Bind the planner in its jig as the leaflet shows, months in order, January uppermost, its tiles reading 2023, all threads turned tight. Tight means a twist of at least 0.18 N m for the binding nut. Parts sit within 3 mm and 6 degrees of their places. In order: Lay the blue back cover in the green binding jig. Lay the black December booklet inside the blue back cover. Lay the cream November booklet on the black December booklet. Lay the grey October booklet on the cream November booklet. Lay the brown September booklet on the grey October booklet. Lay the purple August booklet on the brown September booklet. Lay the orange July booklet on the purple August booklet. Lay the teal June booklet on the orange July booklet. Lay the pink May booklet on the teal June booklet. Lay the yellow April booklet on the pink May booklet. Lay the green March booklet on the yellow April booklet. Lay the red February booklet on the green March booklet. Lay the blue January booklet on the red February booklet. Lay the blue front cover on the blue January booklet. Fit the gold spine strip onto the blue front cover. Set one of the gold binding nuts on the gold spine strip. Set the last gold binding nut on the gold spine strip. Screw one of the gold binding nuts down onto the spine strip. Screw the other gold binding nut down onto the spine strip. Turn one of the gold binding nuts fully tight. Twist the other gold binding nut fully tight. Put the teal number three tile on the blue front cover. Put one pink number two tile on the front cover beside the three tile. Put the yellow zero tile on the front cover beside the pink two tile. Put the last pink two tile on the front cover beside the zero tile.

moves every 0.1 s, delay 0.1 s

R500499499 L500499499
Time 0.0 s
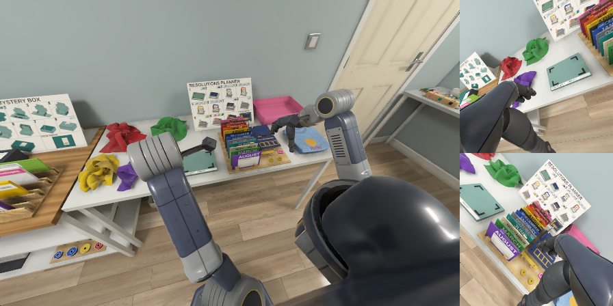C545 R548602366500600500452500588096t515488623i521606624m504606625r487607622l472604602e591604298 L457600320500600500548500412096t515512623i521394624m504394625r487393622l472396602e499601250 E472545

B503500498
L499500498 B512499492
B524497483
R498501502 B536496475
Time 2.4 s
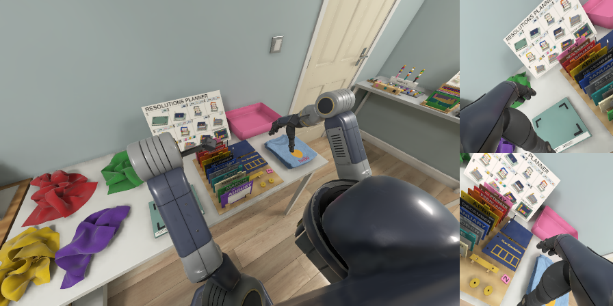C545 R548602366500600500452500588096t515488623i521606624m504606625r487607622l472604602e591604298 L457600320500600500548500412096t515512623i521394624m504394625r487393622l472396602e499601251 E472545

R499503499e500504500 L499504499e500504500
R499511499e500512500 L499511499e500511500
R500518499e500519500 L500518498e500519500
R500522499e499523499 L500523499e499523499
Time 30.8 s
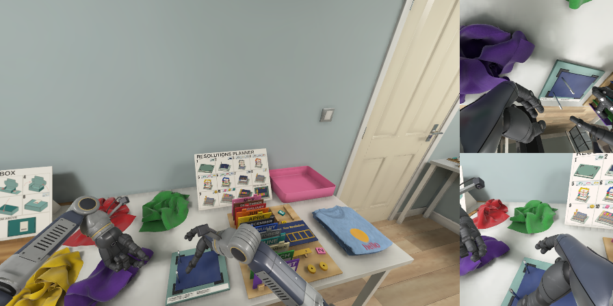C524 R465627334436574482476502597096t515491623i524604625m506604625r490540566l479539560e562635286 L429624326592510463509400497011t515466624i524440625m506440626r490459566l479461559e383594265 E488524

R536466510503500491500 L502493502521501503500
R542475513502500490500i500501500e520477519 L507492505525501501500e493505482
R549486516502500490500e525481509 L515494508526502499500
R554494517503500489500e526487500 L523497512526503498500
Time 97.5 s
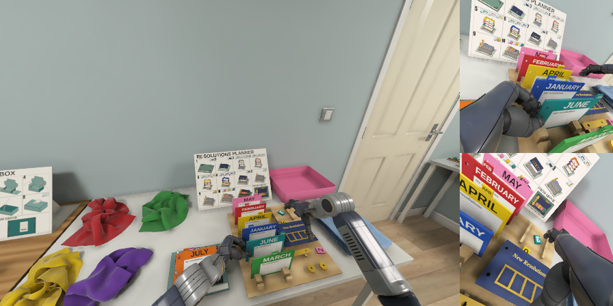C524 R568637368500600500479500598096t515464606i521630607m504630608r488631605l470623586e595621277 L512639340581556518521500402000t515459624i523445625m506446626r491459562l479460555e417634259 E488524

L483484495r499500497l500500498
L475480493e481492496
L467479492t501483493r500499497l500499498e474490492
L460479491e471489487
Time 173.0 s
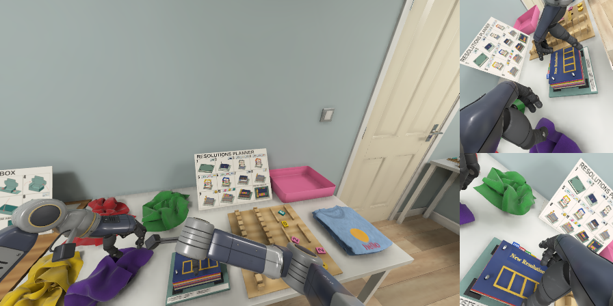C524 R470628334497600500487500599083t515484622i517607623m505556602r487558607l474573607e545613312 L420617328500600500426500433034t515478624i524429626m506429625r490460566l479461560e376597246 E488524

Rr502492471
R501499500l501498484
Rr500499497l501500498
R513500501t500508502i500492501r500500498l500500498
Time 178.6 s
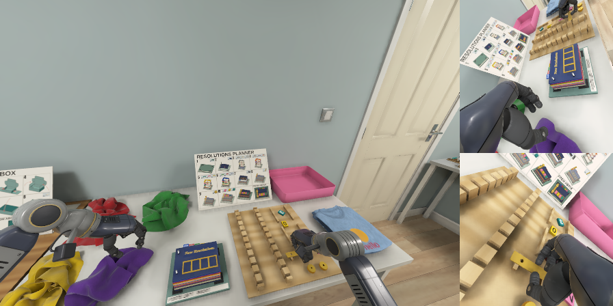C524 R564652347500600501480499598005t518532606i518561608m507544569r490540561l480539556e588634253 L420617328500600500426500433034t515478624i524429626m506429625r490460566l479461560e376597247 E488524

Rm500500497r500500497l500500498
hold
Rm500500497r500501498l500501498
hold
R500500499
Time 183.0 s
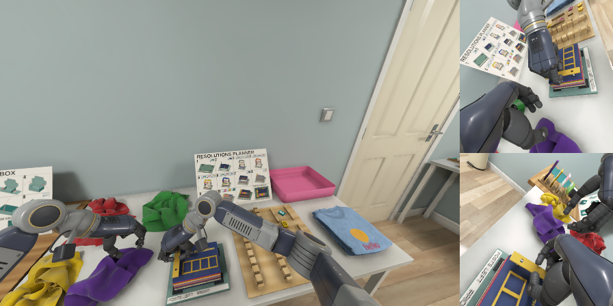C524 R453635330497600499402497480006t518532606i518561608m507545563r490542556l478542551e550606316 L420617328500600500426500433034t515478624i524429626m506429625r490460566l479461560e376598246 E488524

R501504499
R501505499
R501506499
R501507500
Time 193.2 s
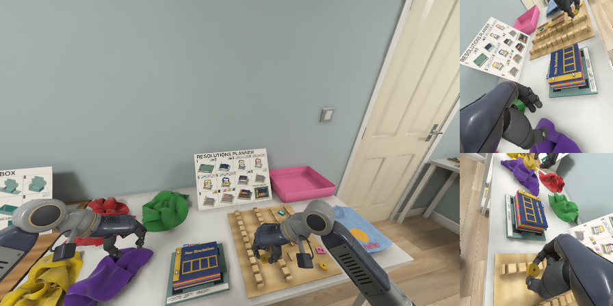C524 R521629328501600499407501536011t515529624i515566625m507544564r490542558l478541552e596620278 L420617328500600500426500433034t515478624i524429626m506429625r490460566l479461560e376597246 E488524

R436499493500494501500e472492543
R436499493500494501500
R436500494501494501500
R437500494501494500500
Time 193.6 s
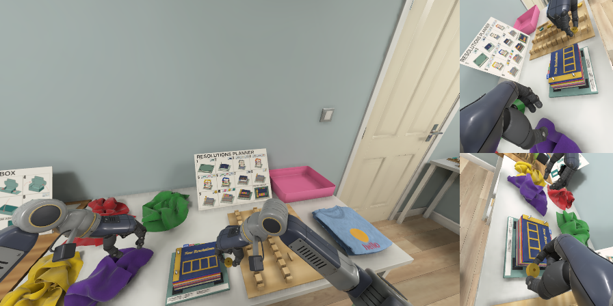C524 R493629325500600499404500527011t515529624i515566625m507544564r490542558l478541552e584616297 L420617328500600500426500433034t515478624i524429626m506429625r490460566l479461560e376597246 E488524

R438500494501493500500e455486533
R440500495500494501500e455486527
R449500496500495501500e460489519
R461500497501496501500e467492512
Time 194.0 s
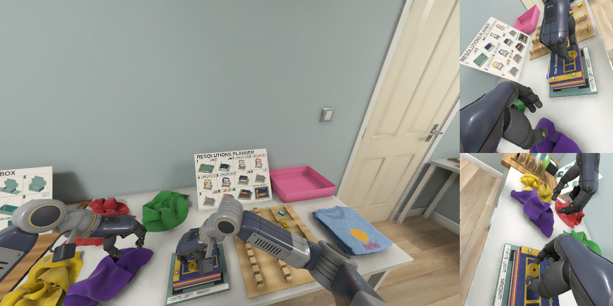C524 R466629323501600499402501517011t515529624i515566625m507544564r490542558l478541552e564610312 L420617328500600500426500433034t515478624i524429626m506429625r490460566l479461560e376597246 E488524

R475500498501498501500e479496506
R487501499500499501500e489499502
R496500500
hold
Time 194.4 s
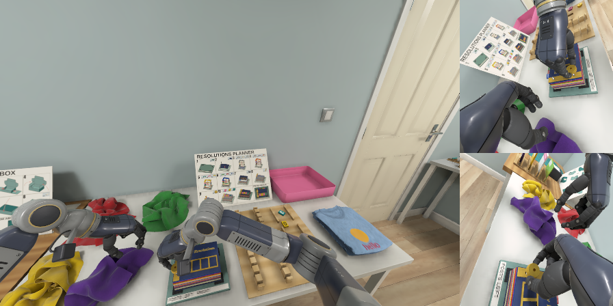C524 R455630322501600500401501514011t515529624i515566625m507544564r490542558l478541552e553608315 L420617328500600500426500433034t515478624i524429626m506429625r490460566l479461560e376597246 E488524

hold
R501500500
hold
R501501500t499506499r499501500
R501502500
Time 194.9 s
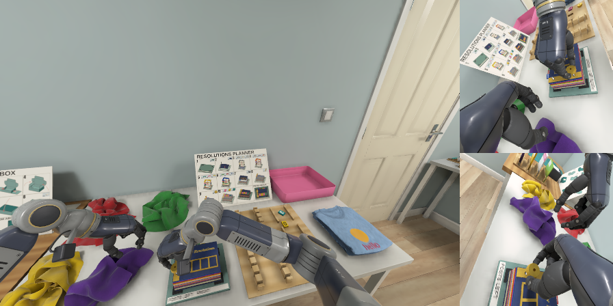C524 R455630322500600500401500514011t515529624i515566625m507544564r490542558l478541552e553608315 L420617328500600500426500433034t515478624i524429626m506429625r490460566l479461560e376597246 E488524

R501502500
R501502500
R501504500
R501505499
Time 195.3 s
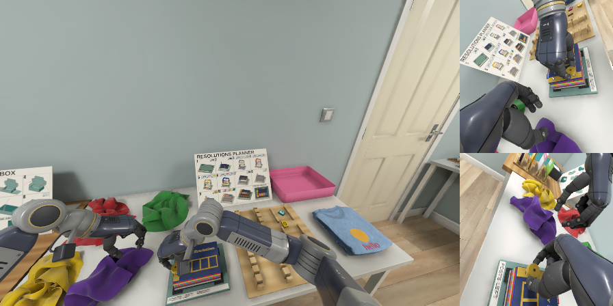C524 R455631322500600500401500514011t514529624i515566625m507544564r490543558l478541552e553608315 L420617328500600500426500433034t515478624i524429626m506429625r490460566l479461560e376597246 E488524

R501504499
R501502499t501505499i501495499
R501501500t501504499i501496499m500500502r500500501l501499501
Rm500500503r500499502l501499502
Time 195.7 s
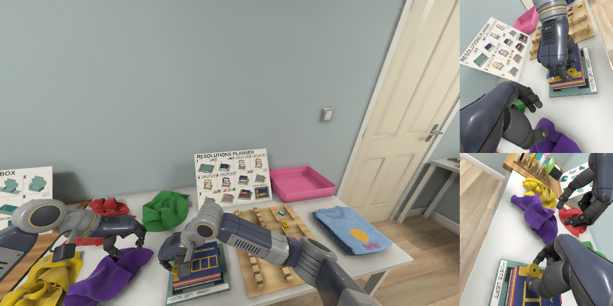C524 R455633322500600500401500514012t514529624i515566625m507544564r490543558l478541552e553610314 L420617328500600500426500433034t515478624i524429626m506429625r490460566l479461560e376597246 E488524

hold
Rt500504499i500497499m500500502
hold
hold
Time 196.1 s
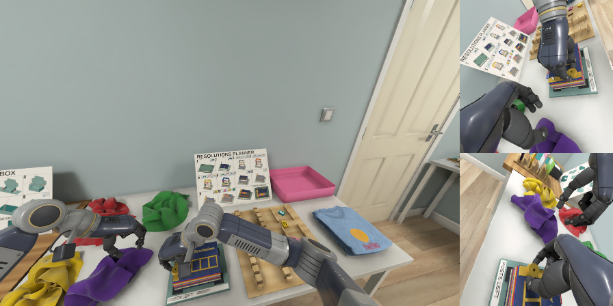C524 R455633323500600500401500514012t515528624i516566625m507544567r490542560l479540554e553610314 L420617328500600500426500433034t515478624i524429626m506429625r490460566l479461560e376597246 E488524

R502499499
hold
hold
hold
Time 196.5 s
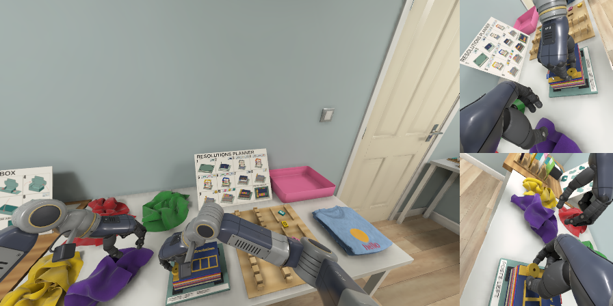C524 R456633323500600500401500514012t515529624i515566625m507544567r490542560l479540554e554610314 L420617328500600500426500433034t515478624i524429626m506429625r490460566l479461560e376597246 E488524

R501501499t500502500i500498500
Rt500499500i500499500
Rt500498500i500502500
Rt500497500i500503500
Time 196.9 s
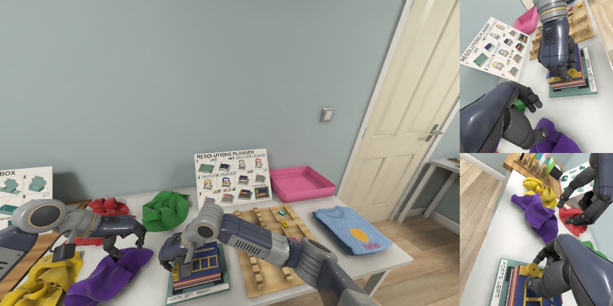C524 R456634323500600500401500514012t515529624i515567625m507544567r490542560l479540554e554610314 L420617328500600500426500433034t515478624i524429626m506429625r490460566l479461560e376597246 E488524

R502495499t500496500i500504500
R503491499t500496500i500502500m500500501r500500501l500500501
R510489500500501500500i500501500m500499504r500500502l500500502
R520488501500503500500t500498500m500499505l500500503
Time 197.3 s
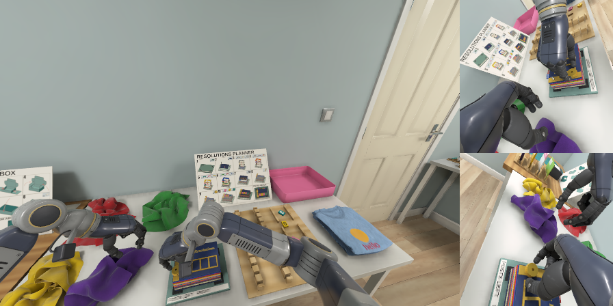C524 R456632322500600500401500514018t515525624i515570625m507544568r490542560l479540554e554609314 L420617328500600500426500433034t515478624i524429626m506429625r490460566l479461560e376597246 E488524

R536493503500505500500i500501500m500500505r500500502e529504492
R550498504500506500500m500500502r500500502e541510484
R559502505500506500500m500500502r500500502l500500502e546514475
R563504505500506500500r500500502e547515468
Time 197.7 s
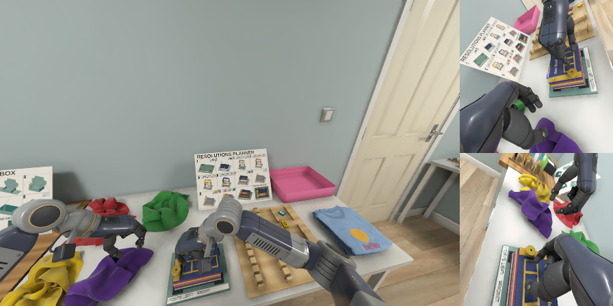C524 R471629324500600500402500521020t515523624i515571625m507543573r490542562l478540557e566611310 L420617328500600500426500433034t515478624i524429626m506429625r490460566l479461560e376598246 E488524

R565504505500506500500r500500502e545514463
R565504505500506499500e540513459
R565504506500506499500r500499501l501499501e534511457
R565504506499506499500e529509456
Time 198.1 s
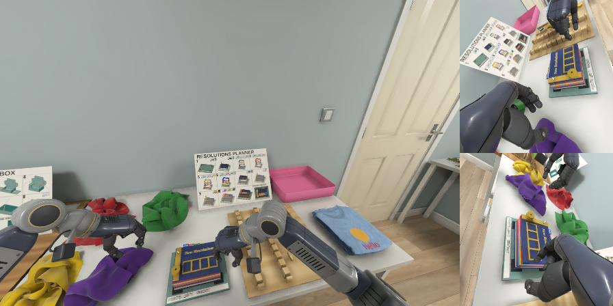C524 R498630327499600501405499530020t515523624i515571625m507543574r490542565l478540558e585618294 L420617328500600500426500433034t515478624i524429626m506429625r490460566l479461560e376597246 E488524

R565504506499506499500r500499501e523507457
R565504506500506500500e519505458
R565504506500506500500
R565504506499506499500
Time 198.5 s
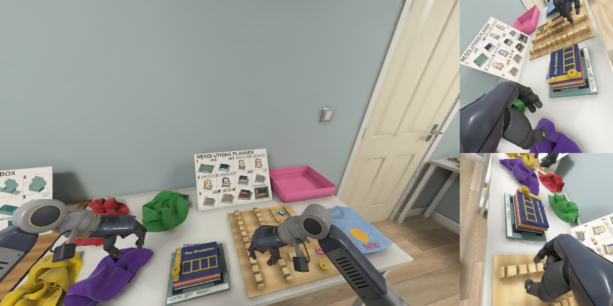C524 R527632330499600501408499539020t515523624i515571625m507543574r490540566l479539559e596622274 L420617328500600500426500433034t515478624i524429626m506429625r490460566l479461560e376598246 E488524

R565504506499506499500
R564504506500506499500e510496476
R561505505500506499500e509494480
R558506504500506500500e507494486
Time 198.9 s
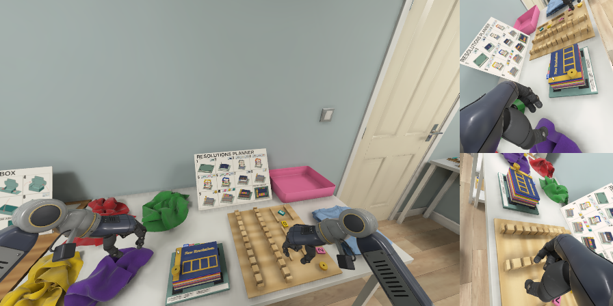C524 R555634333500600500412499548020t515523624i515571625m507543574r490540566l479539559e600622260 L420617328500600500426500433034t515478624i524429626m506429625r490460566l479461560e376597246 E488524

R549508504500504500500e506495490
R540509503500503499500
R527508502
R516505501500501499500
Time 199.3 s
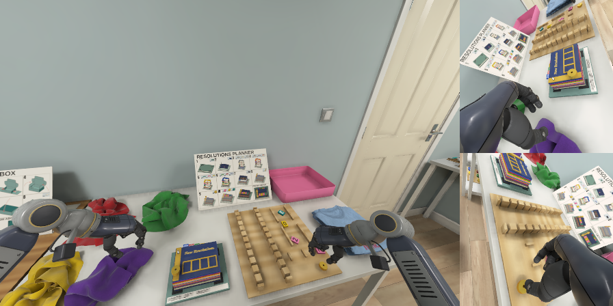C524 R577638335499600500416499554020t515523624i515571625m507543574r490540566l479539559e603620255 L420617328500600500426500433034t515478624i524429626m506429625r490460566l479461560e375597246 E488524

R508502500
hold
hold
hold
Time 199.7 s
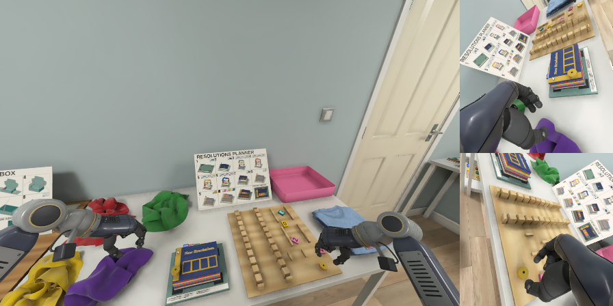C524 R582639335500600500416500554020t515523624i515571625m507543574r490540566l479539559e603620255 L420617328500600500426500433034t515478624i524429626m506429625r490460566l479461560e375597246 E488524

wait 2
R498499499
hold
R499500499
hold
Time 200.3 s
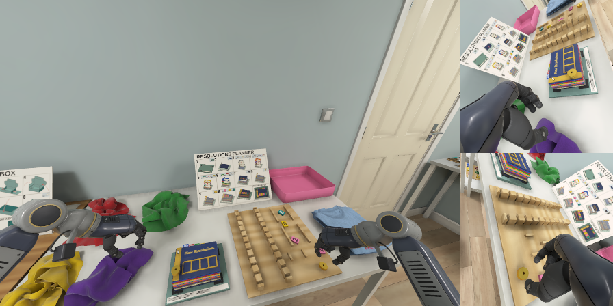C524 R582639335500600500416500554020t515523624i515571625m507543574r490540566l479539559e603620255 L420617328500600500426500433034t515478624i524429626m506429625r490460566l479461560e375597246 E488524

hold
R500508499
R499516498
R499518498
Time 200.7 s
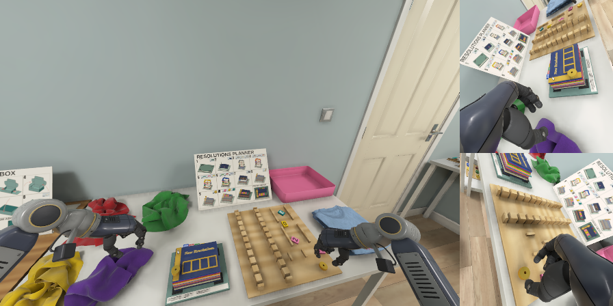C524 R582642335500600500416500554020t515523624i515571625m507543574r490540566l479539559e602621254 L420617328500600500426500433034t515478624i524429626m506429625r490460566l479461560e376597246 E488524

R500516499
R500513499
R500510499t500504500i499496500
Rt500505500
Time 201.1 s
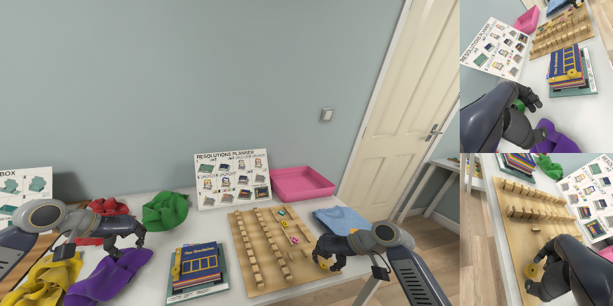C524 R582649335500600500416500554020t515523624i515571625m507543574r490540566l479539559e599624253 L420617328500600500426500433034t515478624i524429626m506429625r490460566l479461560e375597246 E488524

R500502499i500495500
Rt500504500i500495500
Rt500504500i500495500
Rt501503499i501495499
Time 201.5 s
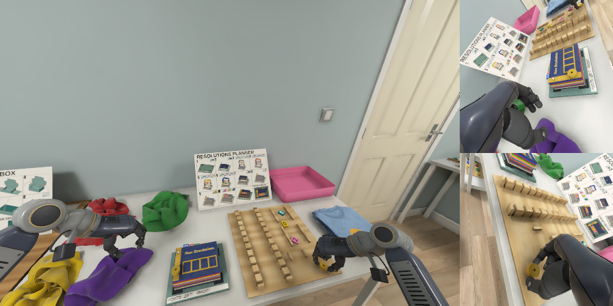C524 R581650335500600500416500554013t515528624i515567626m507543574r490540566l479539559e599625252 L420617328500600500426500433034t515478624i524429626m506429625r490460566l479461560e376597246 E488524

Rt501506498i502493498m500500497r500500497l500500497
Ri501493498
Rt500508498i501493498m500500497r500500497l501500497
Rm500500497r500500497l501501498
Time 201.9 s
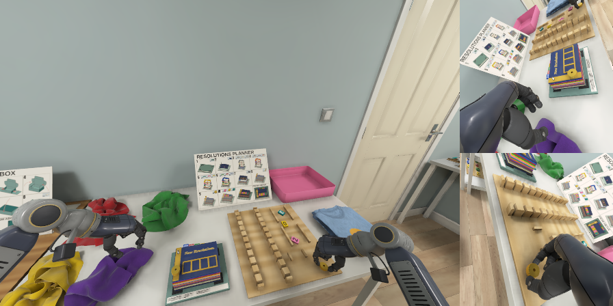C524 R581650335500600500416500554011t515528624i515565625m507543571r490540563l479539557e598625252 L420617328500600500426500433034t515478624i524429626m506429625r490460566l479461560e375597246 E488524

R500499499m500500497l501501498
R500497499m500500497r500500497l500500498
R500493499m500500497r500500497l500500498
R499486499e507493503
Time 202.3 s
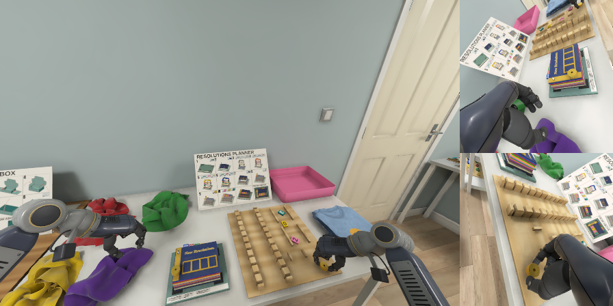C524 R582649335500600500416500554011t515529624i516565625m507543568r490540560l479540554e599625252 L420617328500600500426500433034t515478624i524429626m506429625r490460566l479461560e375597246 E488524

R496478499m500500497r500501498l500501498e510490505
R486473500500498500500e509490509
R474470500500496501500e507490514
R460471500500495500500m500501499r500501499e505492519
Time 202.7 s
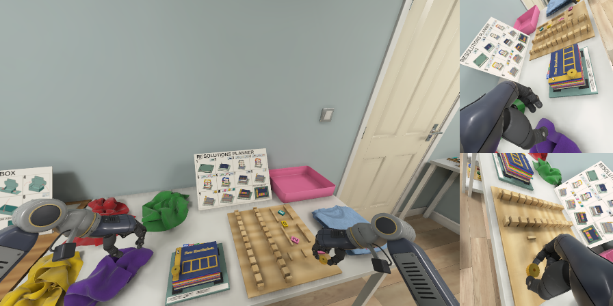C524 R577639335500600500415500552011t515529624i516565625m507543565r490541558l478541552e602621254 L420617328500600500426500433034t515478624i524429626m506429625r490460566l479461560e375597247 E488524

R448475501500493500500e502494524
R442482501500493500500e498495528
R439488501500494500500e495497529
R437494500500494501500e491498532
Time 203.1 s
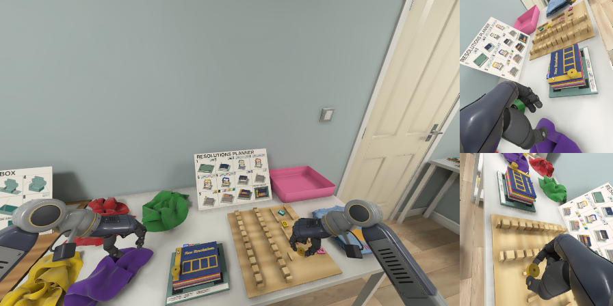C524 R554630336501600500410501544011t515529624i516565625m507544564r490542557l478541552e603618264 L420617328500600500426500433034t515478624i524429626m506429625r490460566l479461560e376597246 E488524

R436498500500494501500e488498534
R436499501501494501500e484497537
R435499501501494501500e481495540
R435499501500495500500
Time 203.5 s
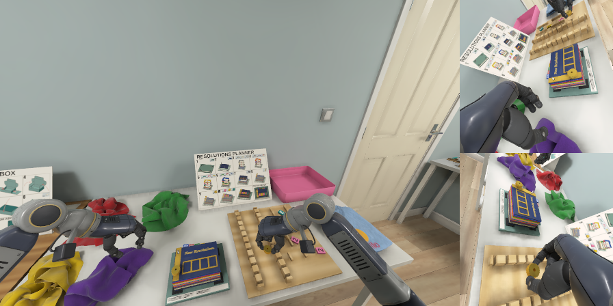C524 R526629336500600500406500535011t515529624i516565625m507544564r490542557l478541552e598616280 L420617328500600500426500433034t515478624i524429626m506429625r490460566l479461560e376597246 E488524

R436500501500495500500
R436500501501494501500
R436499501501494501500e464489538
R436499501501495501500e460486536
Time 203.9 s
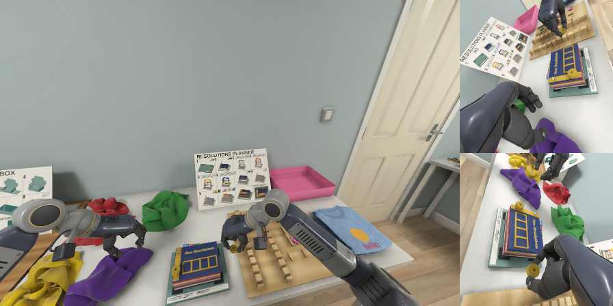C524 R497629337500600499404501527011t515529624i516565625m507544564r490542557l478541552e585613298 L420617328500600500426500433034t515478624i524429626m506429625r490460566l479461560e376597246 E488524

R436500501501495501500e455487532
R438500502501495501500e452487527
R441499502500495501500e452487522
R449500501500496501500e457488516
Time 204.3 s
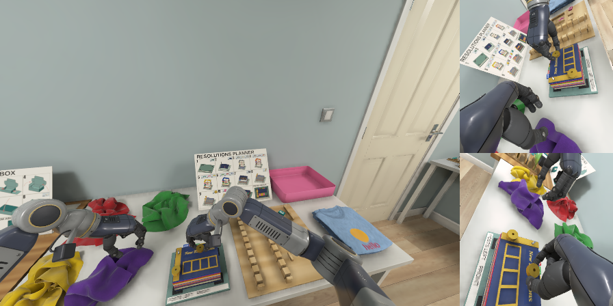C524 R469629337500600500402500519011t515529624i516565625m507544564r490542557l478541552e566607313 L420617328500600500426500433034t515478624i524429626m506429625r490460566l479461560e376597246 E488524

R460501501501497501500
R475501502501498501500t501508499r500501500
R487500501
R496500500501499500500
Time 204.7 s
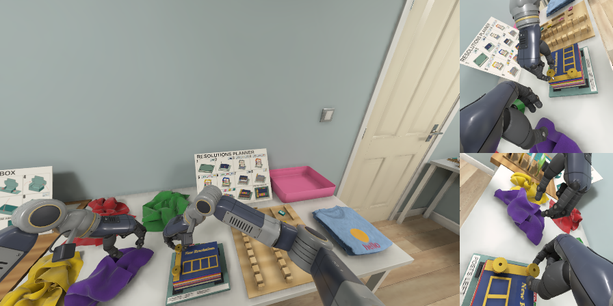C524 R453630337500600500401500514011t515529624i516565625m507544564r490542557l478541552e551602318 L420617328500600500426500433034t515478624i524429626m506429625r490460566l479461560e376597246 E488524

hold
R502499500500500501500
hold
hold
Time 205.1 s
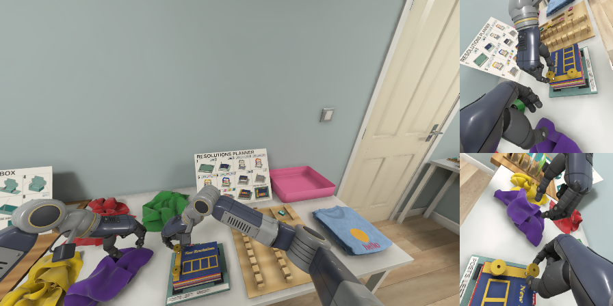C524 R452630338500600500401500514011t516529625i515565625m507544564r490543557l478541552e550602318 L420617328500600500426500433034t515478624i524429626m506429625r490460566l479461560e376597246 E488524

R501501500
R502502501
R502502500
R501502500
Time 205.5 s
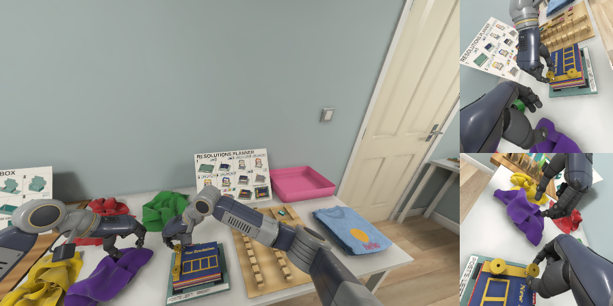C524 R452630338500600500401500514011t516529625i515565625m507544564r490543557l478541552e550603318 L420617328500600500426500433034t515478624i524429626m506429625r490460566l479461560e376597246 E488524

R501504499
R501505499
R501504500
R501502500
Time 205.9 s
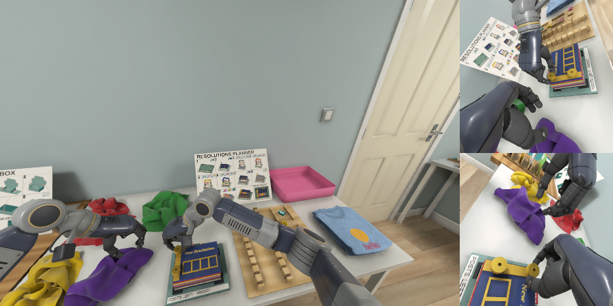C524 R452632338500600500401500514011t516529625i515565625m507544564r490543557l478541552e550604317 L420617328500600500426500433034t515478624i524429626m506429625r490460566l479461560e376597246 E488524

R501501499
hold
hold
hold
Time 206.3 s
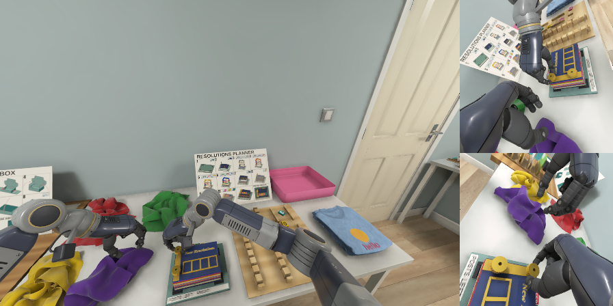C524 R452633338500600500401500514011t516529625i515565625m507544564r490543557l478541552e550604317 L420617328500600500426500433034t515478624i524429626m506429625r490460566l479461560e376597246 E488524

hold
R502499499
R503499499
hold
hold
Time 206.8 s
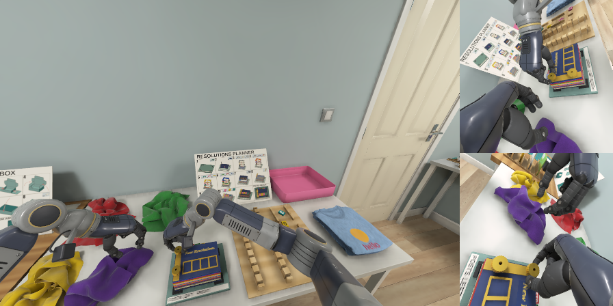C524 R453633338500600500401500514011t516530624i515566625m507544564r490543557l478541552e550604317 L420617328500600500426500433034t515478624i524429626m506429625r490460566l479461560e376597246 E488524

hold
R502500499t500503499i500496499
R502501499t500499500i500499500
Rt500498500i500501500
Rt500497500i500502500
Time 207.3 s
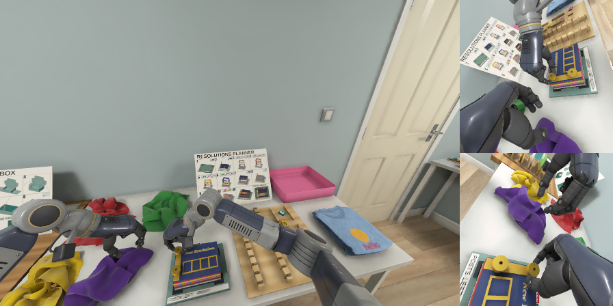C524 R453633338500600500401500514011t516530624i515567625m507544564r490543557l478541552e551605317 L420617328500600500426500433034t515478624i524429626m506429625r490460566l479461560e376597246 E488524

R501496500t500496500i500503500
R502492500t500496500i500503500
R505488499500498502500t500497500
R511487500500496505500t499505500i500495500m499499510r500498509l500498507 L502500499500499500500
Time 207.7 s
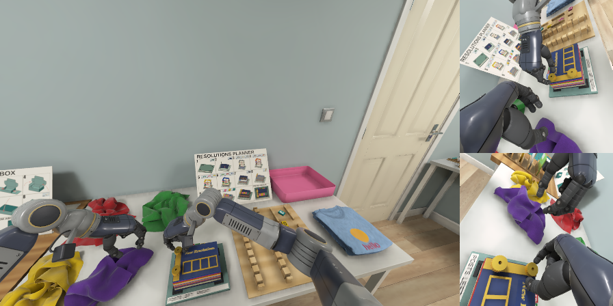C524 R453632338500600500401500514017t516526624i515570626m507544564r490543557l478541552e550604317 L420617328500600500426500433034t515478624i524429626m506429625r490460566l479461560e376597246 E488524

R522491501499492510500i501488500 L504500498500495500500
R531497502499488515500t500506500i501492500e533522482 L507501497500491500500t500499500i500501500m500501500
R537500503499486518500t501506499i501495499m500501502r500500501 L512502495500484500500
R539502503499485519500t500502500i500496500m500501501r499500500 L516503493500478500500
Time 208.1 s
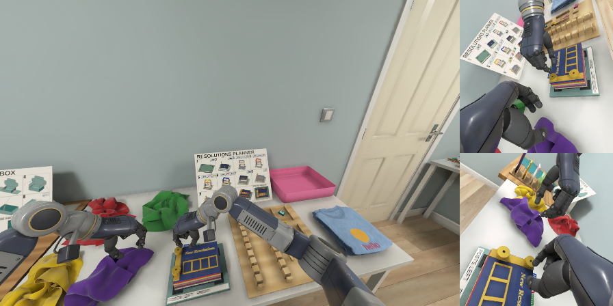C524 R461628339485599498401485502008t515530624i516562626m506543573r490540566l478539559e560610313 L421618327500600500431500427034t515478624i524429626m506429625r490460566l479461560e376598245 E488524

R534506502500487517500t500503500 L517504492500476501500
R526509502500489514500t500503500r500500501 L518505492500475501500
R516511501499493508500t500504499i500496498r501500500 L518505492500474500500e501500505
R507513500499497503500t500502500i500500499 L518505492500473499500e502498511
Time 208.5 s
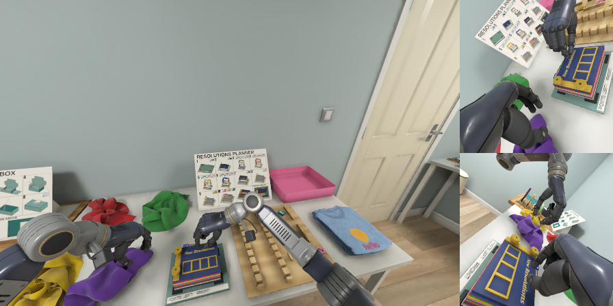C524 R474630340461592493410460483003t515534624i516559626m506544574r490540566l478539559e569621302 L428620324499600500461500408032t515477624i524430626m506430625r490460566l479461560e376600243 E488524

R503511499500499501500i500501500 L517504491500473500500
R501508499 L518504492500474500500
R501506500r499500500 L519504493500475500500
R500506499 L519505495500476500500
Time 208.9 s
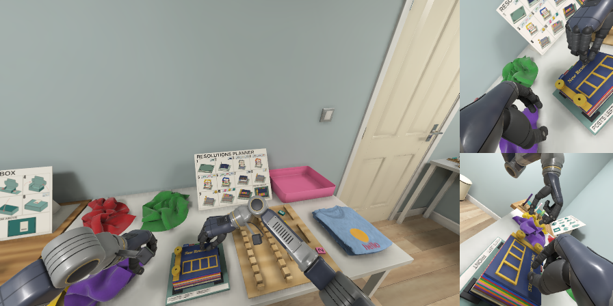C524 R476635340458590491412457481000t516538624i516558625m506544574r491540566l478539559e569623299 L436622321500600500500500400032t515477624i524430626m506430625r490460566l479461560e378600250 E488524

Rt499495501 L521506498500479500500
Rt499493502 L523506501500482500500e521498539
Rt499492502 L524506503500484500500e521491538
Rt499491503 L524506504500486500500e521486536
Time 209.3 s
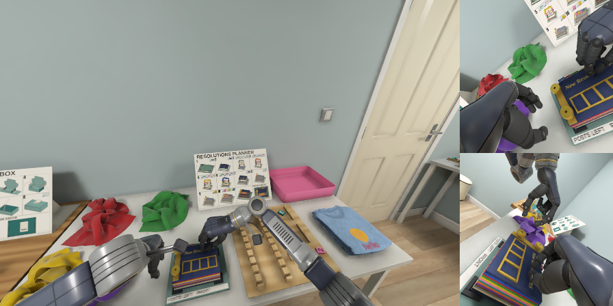C524 R476635341458590491412457481000t516540623i516559625m506544574r490540566l478539559e569624299 L445624320500600500532500405032t515477624i524430626m506430625r490460566l479461560e385600266 E488524

Rt499490503 L521508504500489500500e517486529
Rt499489503 L516510503500492500500e513486521
L509512501500495500500e506487512
Rt498488503 L504514500e500489505
